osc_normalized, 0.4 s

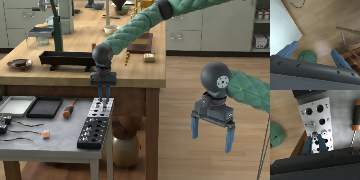R 728 -668 65, 0 0 -100, 63 -77 0, 20. L 887 -11 175, 0 0 -100, 0 -100 0, 110. Camera 1829 565 797, -67 -64 -39, -69 73 -1

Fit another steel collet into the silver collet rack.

[-0.003, -0.002, -0.121, 0.000, 0.000, 0.000, 1.00, 0.000, -0.001, 0.000, 0.000, 0.000, 0.000, -1.00]
